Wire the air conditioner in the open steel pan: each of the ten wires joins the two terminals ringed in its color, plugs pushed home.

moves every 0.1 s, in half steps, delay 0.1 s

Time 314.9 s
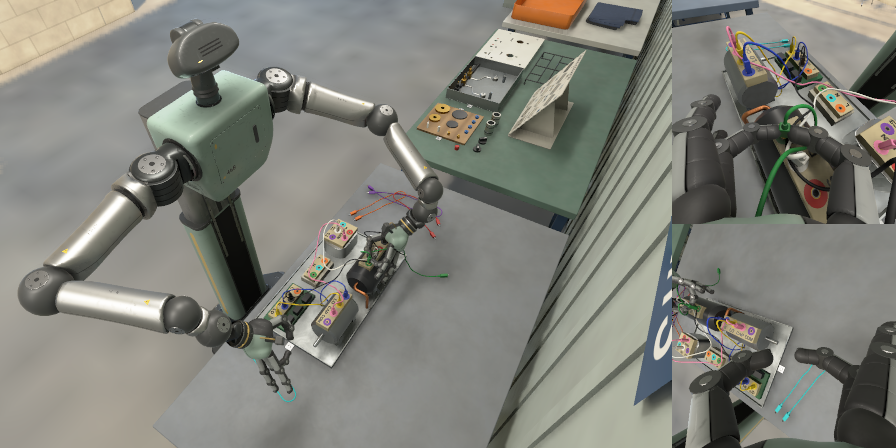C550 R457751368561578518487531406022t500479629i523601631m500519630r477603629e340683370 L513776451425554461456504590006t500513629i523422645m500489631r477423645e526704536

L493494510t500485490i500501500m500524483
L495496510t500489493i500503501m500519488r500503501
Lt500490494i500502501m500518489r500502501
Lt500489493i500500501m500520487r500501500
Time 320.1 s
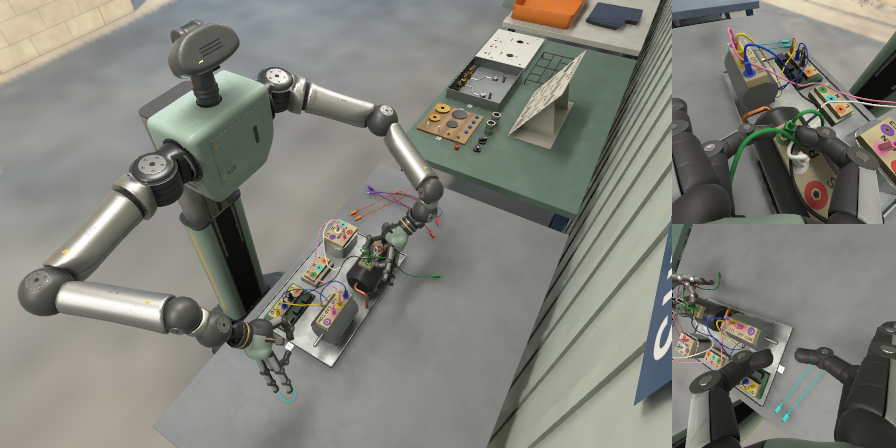C550 R457751367561578518487531406022t500479629i523601631m500519630r477603629e340682370 L512776450425554461456504590014t500519628i523399630m500488628r477399630e526705536

L496500504t500486493i500506505m500517490r500507506
Li500506505m500518490r500506505
L498500504t500486493i500507505r500507504
Lt500486492i500507505m500520488r500506504
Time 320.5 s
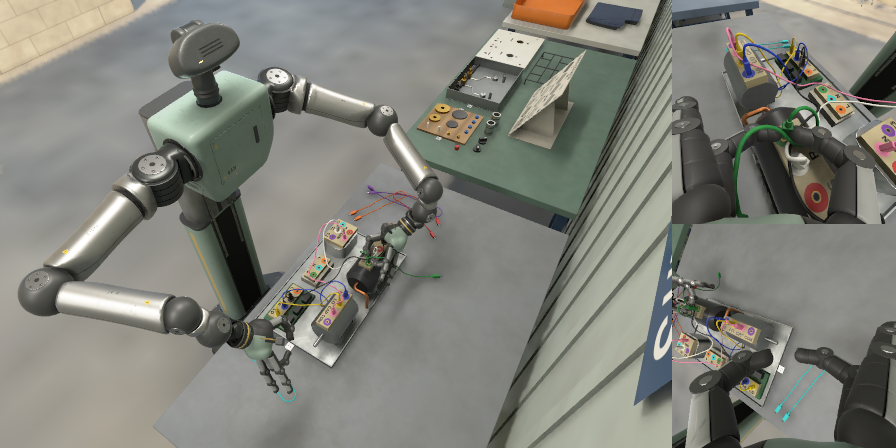C550 R457751367561578518487531406022t500479629i523601631m500519630r477603629e340682370 L512776450425554461456504590007t500516628i523406636m500491627r477407637e526705536

Lt500486492m500521488r500504503
Lt500486491i500504503m500521487r500507504
Lt500485491r500505503
Li500501501m500522486r500501501
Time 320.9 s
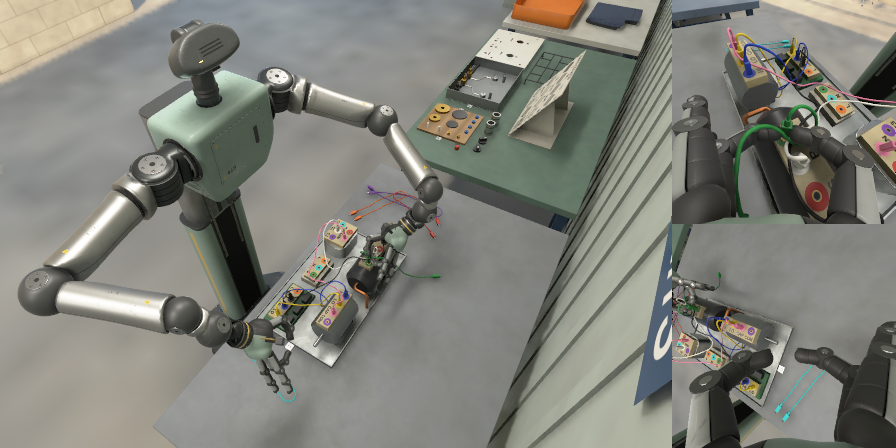C550 R457751368561578518487531406022t500479629i523601631m500519630r477603629e340682370 L512776450425554461456504590007t500515628i523412641m500491629r477416643e526705536

L498502504t500483489i500499499m500525483r500501500
L504502504m500526482r500501500
L504504504t500482488m500526481r500500499
L502508504m500527480r500502501
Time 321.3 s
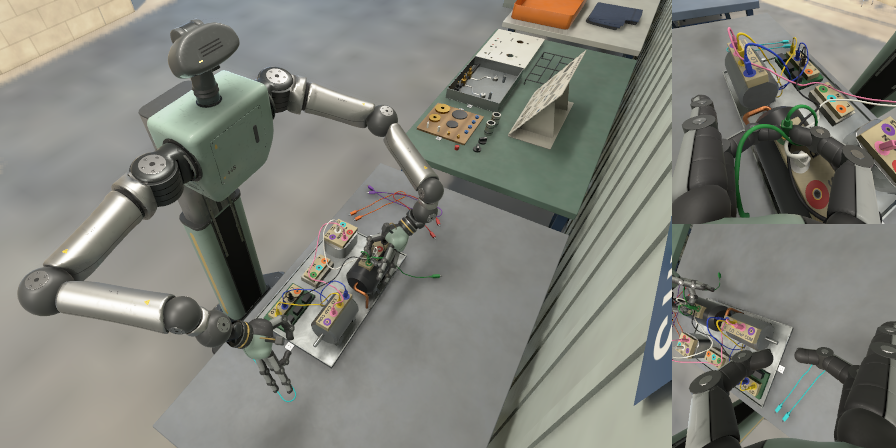C550 R457751368561578518487531406022t500479629i523601631m500519630r477603629e340682370 L513776450425553461456504590006t500515629i523415642m500491630r477417643e526705535

L500510506t500481487r500504502
L500512504
L500512504
hold
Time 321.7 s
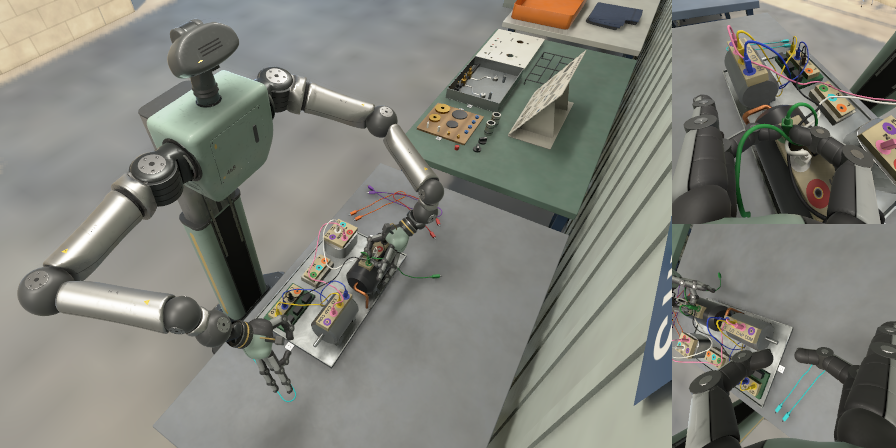C550 R457751368561578518487531406022t500479629i523601631m500519630r477603629e340682370 L513776450425553461456504590006t500515629i523416643m500491630r477420644e525705534

Lr500502501
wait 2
L498506504t500478484m500531473
L498502504t500477483m500532472
Lt500480485m500529476r500498499
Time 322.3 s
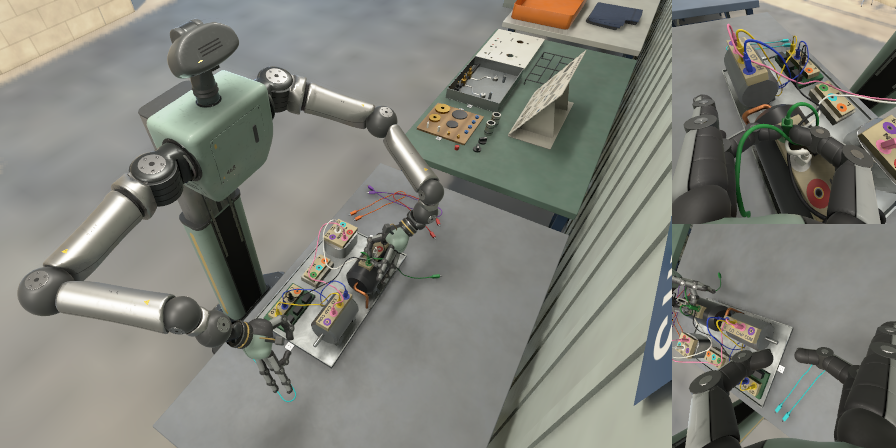C550 R457751368561578518487531406022t500479629i523601631m500519630r477603629e340683370 L513777450425553461456504590006t500515629i523416643m500491630r477421645e525705534

Lt500489493i500488492m500516489r500488493
Lt500500498i500483487m500499498r500481489
L498502504t500503500m500493500r500483489
Lt500504500i500491492m500492501r500487491
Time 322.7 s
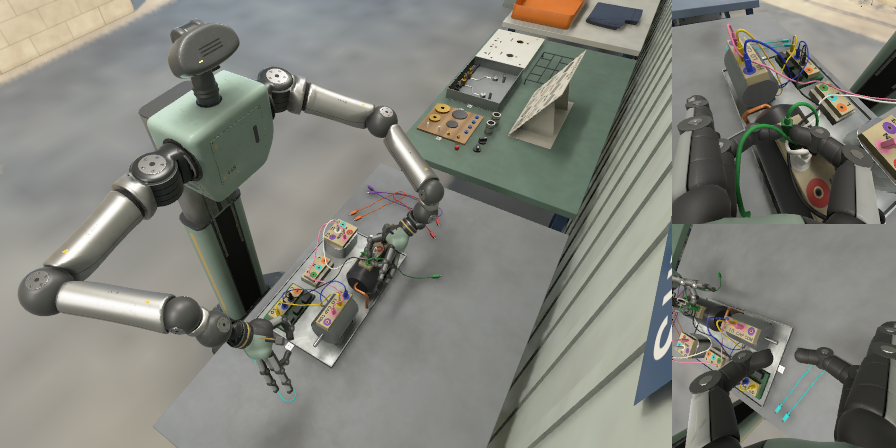C550 R457751368561578518487531406022t500479629i523601631m500519630r477603629e340682370 L513777450425553461456504590006t500515629i523408638m500491630r477412640e525705534

Li500494495m500492502r500492493
Li500494495m500497501
Lt500502500i500494495
L494488502m500501500
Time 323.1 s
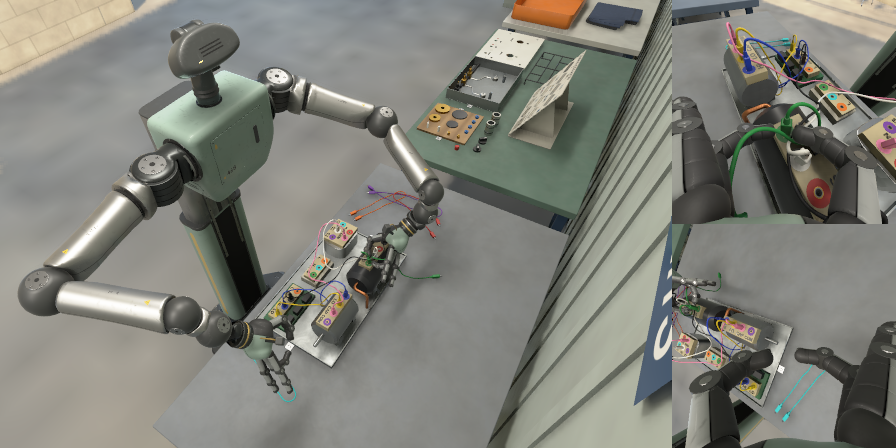C550 R457751367561578518487531406022t500479629i523601631m500519630r477603629e340682370 L513777450425554461456504590017t500518629i523401633m500483631r477399630e525705534

L488470501t500500501
L488470501t500495501m500504500
L492482502t500495500m500505500
Lt500495500m500505500
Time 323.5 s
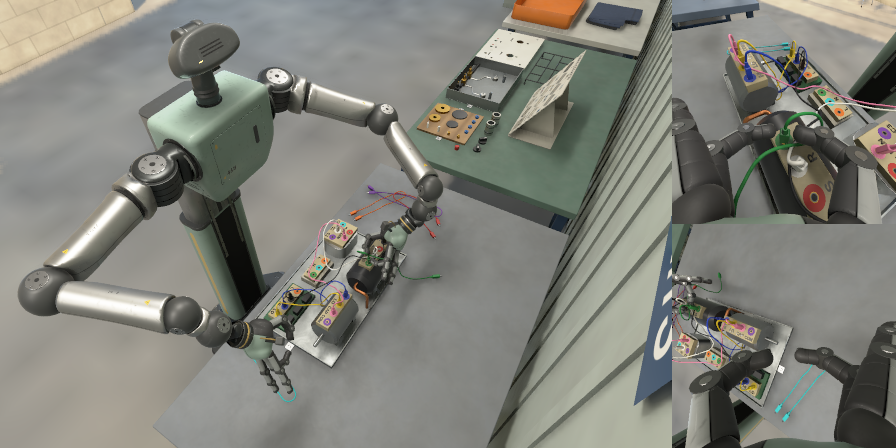C550 R457751368561578518487531406022t500479629i523601631m500519630r477603629e340682370 L511773450425554461456504590014t500517629i523398629m500485631r477398629e526704538

L498498502t500496500m500505500
Lt500496500m500505500
Lt500496500m500505500
Lt500496499m500505499
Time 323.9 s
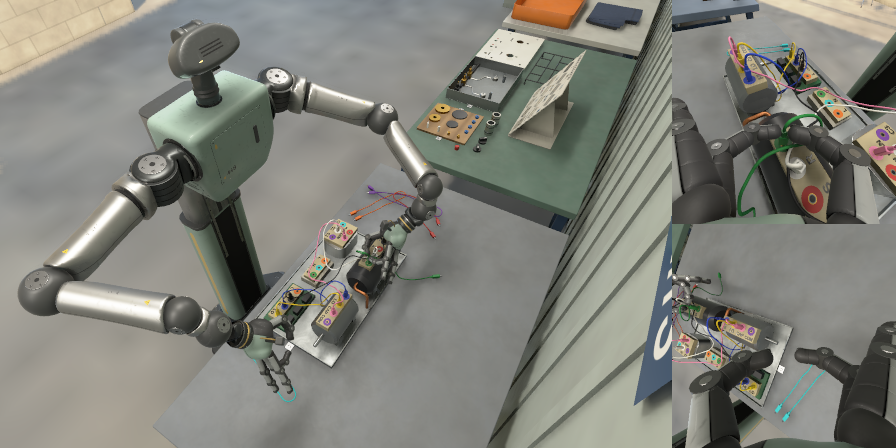C550 R457751367561578518487531406022t500479629i523601631m500519630r477603629e340682370 L511772450425553461456504590004t500512630i523397629m500491631r477398629e526704538

Lt500496499m500506499
L498502504t500495499
L498506502m500506499
L498510502t500495499m500501499
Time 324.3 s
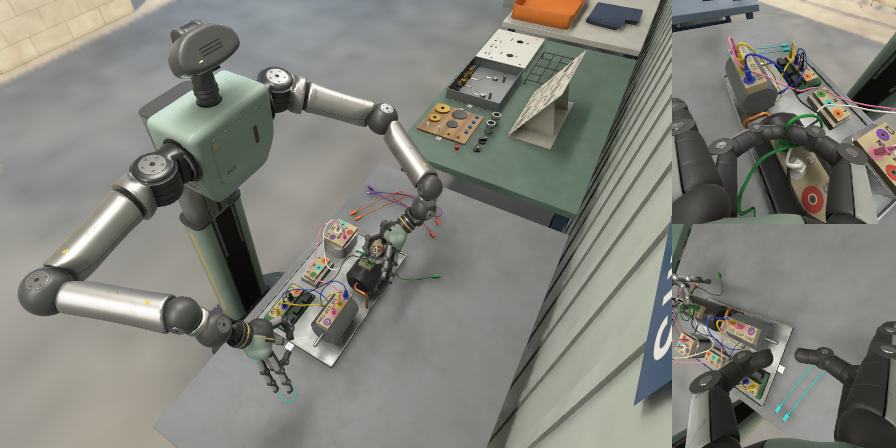C550 R457751368561578518487531406022t500479629i523601631m500519630r477603629e340682370 L511773450425553461456504590000t500510630i523397629m500494631r477398629e526705537

L498516504t500495496i500501501m500510494r500501501
L500522504t500486490i500503503m500522483r500503503
L500526504t500480483i500506505m500531471r500506505
L500532504t500480484i500508506m500530471r500506505
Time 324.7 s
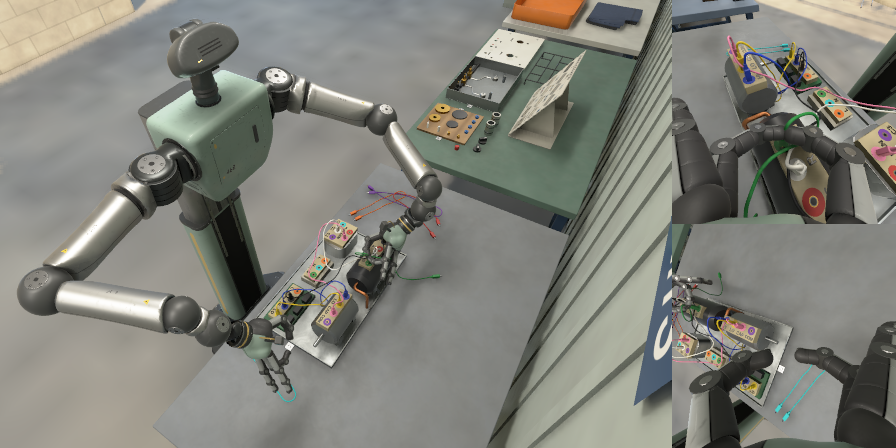C550 R457751368561578518487531406022t500479629i523601631m500519630r477603629e340682370 L511773450425553461456504590000t500507627i523398630m500496629r477398630e526705536

L502536504t500481486i500506505m500530473r500506505
L502538504i500506505r500506505
Li500507505r500507505
Li500506504r500507504
